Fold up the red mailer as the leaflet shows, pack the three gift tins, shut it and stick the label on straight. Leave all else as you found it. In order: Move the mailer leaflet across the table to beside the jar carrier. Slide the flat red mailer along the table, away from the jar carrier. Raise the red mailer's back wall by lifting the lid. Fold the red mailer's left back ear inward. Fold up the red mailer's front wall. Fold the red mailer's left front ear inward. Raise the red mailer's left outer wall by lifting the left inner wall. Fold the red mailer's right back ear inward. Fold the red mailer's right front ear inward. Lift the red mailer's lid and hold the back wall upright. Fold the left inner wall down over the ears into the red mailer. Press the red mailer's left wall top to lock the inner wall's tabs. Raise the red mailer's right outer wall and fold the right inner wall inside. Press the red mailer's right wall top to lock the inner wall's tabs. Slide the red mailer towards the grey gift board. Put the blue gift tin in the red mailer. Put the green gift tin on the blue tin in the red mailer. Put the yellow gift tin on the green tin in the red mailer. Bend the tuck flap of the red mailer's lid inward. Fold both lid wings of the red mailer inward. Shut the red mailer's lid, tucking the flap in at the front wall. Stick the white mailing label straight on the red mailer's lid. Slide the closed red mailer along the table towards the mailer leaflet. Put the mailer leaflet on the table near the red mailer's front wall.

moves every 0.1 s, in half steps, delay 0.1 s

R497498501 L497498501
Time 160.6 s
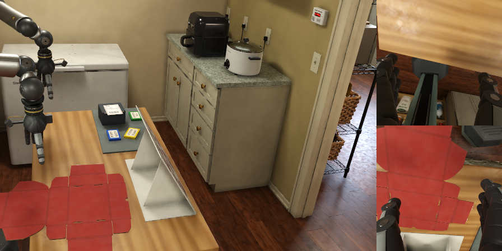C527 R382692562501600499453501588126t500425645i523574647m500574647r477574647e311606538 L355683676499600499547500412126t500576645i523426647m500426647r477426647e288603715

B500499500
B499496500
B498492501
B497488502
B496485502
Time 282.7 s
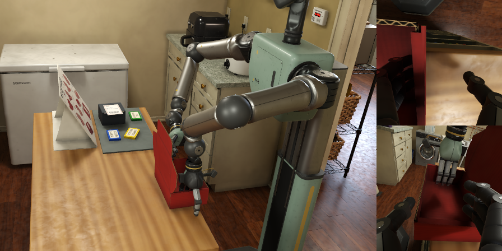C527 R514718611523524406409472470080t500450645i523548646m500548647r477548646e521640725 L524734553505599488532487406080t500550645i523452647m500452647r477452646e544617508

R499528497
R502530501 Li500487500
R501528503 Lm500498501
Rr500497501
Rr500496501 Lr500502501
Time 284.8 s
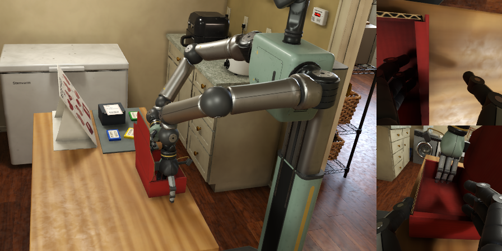C527 R489720626523523405410469471081t500449644i523548646m500548647r477546647e520640723 L500733569507599485531483407079t500550645i523445646m500453647r477453647e533620532

R477510523t500504500 L482510512i500506501
Rr500499500 Li500507501m500497500
Rt500504501 Li500508501m500497499r500498500
Rr500499500 Li500509501m500496499
R501496513t500502501i500502500m500502500r500502500 L499494497i500510502
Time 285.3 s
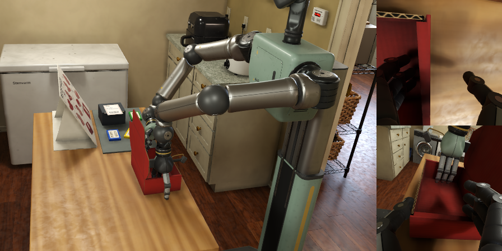C527 R486721629523523405410469470080t500450645i523548646m500548647r477547647e519641722 L496733572507599484531483407079t500550645i523446646m500452647r477453647e532621538

R517452531t500498501i500506500m500505500r500506500 L492448508i500511502r500497500e492462518
R539414552503502497500t500492501i500509501m500509500r500510500 L490398518497502501500t500499500i500503500m500503500r500503500e492428508
R558418582506496502500t500490500i500508500m500508500r500510500 L504372506506506502500t500495500i500501499m500508500r500507500e506408470
R562446594510488511500i500505500r500506500 L525382483515514500500t500492500i500503499m500511501r500511500e520414428
R542468573520476524500t500495499r500502500 L538414462527526499500t500490500i500507500m500512501r500512500e540440389
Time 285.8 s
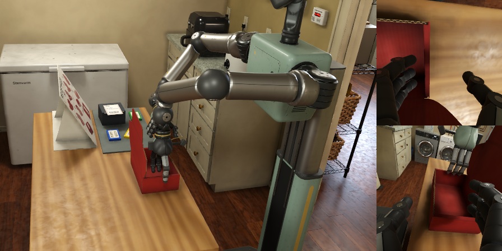C527 R494707644523527407410469469095t500444646i523556647m500556647r477557647e528628735 L495712574505599486528485405075t500548645i523455647m500455646r477456647e532607536

R521478548529464534500 L541442450537532501500t500491500i500509500m500512500r500512500e557464370
R510484537536454542500 L544454443544538499500t500492500i500511500m500512500r500512500e578476360
R508484536542446549500 L553446438550546500500t500491500i500511500m500512500r500512500
R512484538546442555500 L561446430551554503500t500490500i500512500m500512500r500511500
R511482535547440557500 L555446424548558510500t500488500i500512500m500505500r500505500
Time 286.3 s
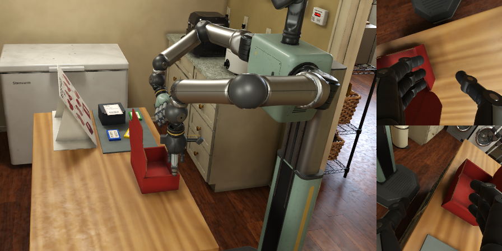C527 R499702657537563432443457429099t500441645i523557647m500557647r477558647e531615739 L507696560506597522493522403046t500535645i523469647m500472647r477473647e551596500

R511484535549438558500e475462483 L542454414541560520500t500489500i500505500m500505500r500504500
R508486532550440556500 L521464407530562532500t500495500i500505500
R507488529550442556500 L505472402519560541500t500498500i500501500m500501500r500501500
R509490530549442558500 L501474398517560547500t500495498i500504499m500503499r500504499
R507490525538452547500 L502472400516560548500t500498500i500501500m500501500r500501500e566492474
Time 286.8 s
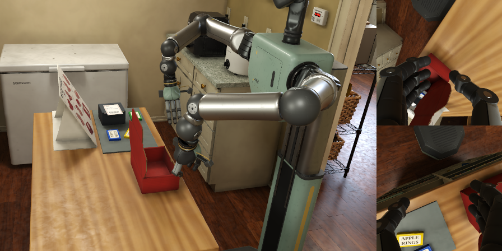C527 R502699667515598486509484402099t500440645i523557647m500557647r477558647e528607736 L514684536501588548435537434030t500525645i523478647m500478647r477478647e579595478

R505492513520474524500 L503472399514560548500t500497499i500502499m500502499r500502499e554494480
L502472400514560548500t500493498i500504499m500504499r500503499e537510485
L500474400514560548500t500500501i500500501m500500501r500499500e516510494
L500478419514548539500t500501501i500499501m500499501
L500488461506526520500
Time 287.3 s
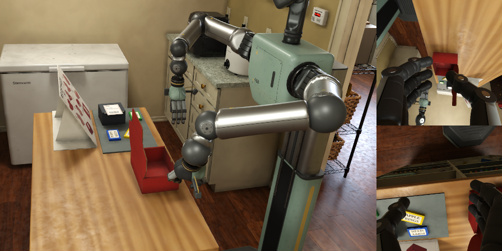C527 R502698670500600500527500404099t500440645i523557647m500557647r477558647e525605734 L514677509493578562402505483022t500521644i523480647m500480646r477481646e593595472

L501498492
hold
hold
L504498502
hold
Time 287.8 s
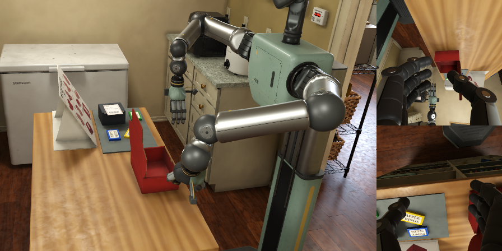C527 R502698670501600500527500404099t500440645i523557647m500557647r477558647e525605734 L514676506494577564400500490025t500522645i523479647m500480647r477479646e593595473

L504500500
L504500500
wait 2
B500498501
B498489506
B496477513
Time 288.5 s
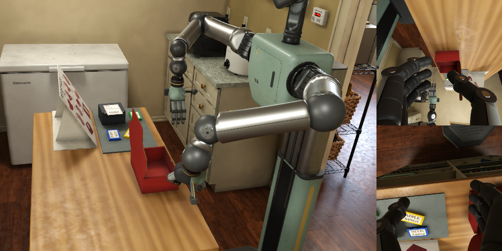C527 R502698670501600500527500404099t500440645i523557647m500557647r477558647e525605734 L514676506494577564401500490025t500522645i523479647m500480647r477479646e593595473

B495464520
B494453525
B493445529
B492440532
R501500503 B492439533
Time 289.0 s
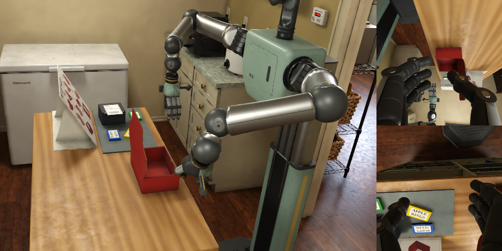C527 R494698681501600500535500406099t500440645i523557647m500557647r477558647e512605748 L519676519489577563402500482025t500522645i523479647m500480647r477479646e600595492

B492438534
B493443532
B493448529
B494457524
B496468517
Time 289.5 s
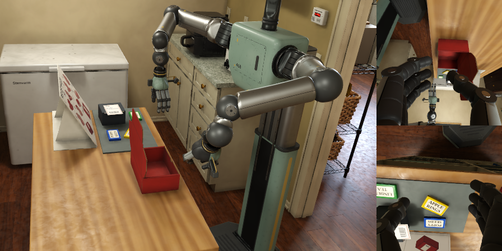C527 R479698698501600500546500411099t500440645i523557647m500557647r477558647e489605765 L524676540481577561405500470025t500522645i523479647m500480647r477479646e608595522

B497480510
hold
hold
hold
hold
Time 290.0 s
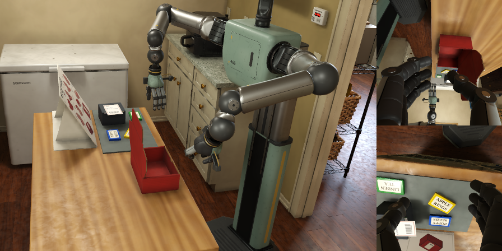C527 R475698702501600500549500413099t500440645i523557647m500557647r477558647e482605770 L525676546479577560406500467025t500522645i523479647m500480647r477479646e610595532

hold
hold
hold
hold
hold
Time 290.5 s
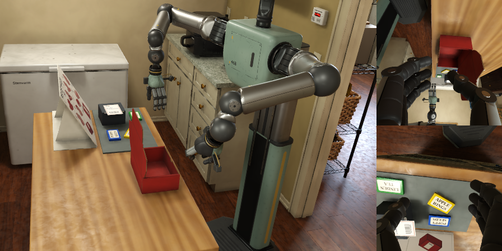C527 R475698702501600500549500413099t500440645i523557647m500557647r477558647e482605770 L525676546479577560406500467025t500522645i523479647m500480647r477479646e610595532

R495500496t500501500r500499500
R459510480500504500500t500497500i500503500m500503500r500503500
R421522461498508499500t500496500i500505500m500505500r500504500
R403528453497510501500i500504500
R399528452497512501500e460494430
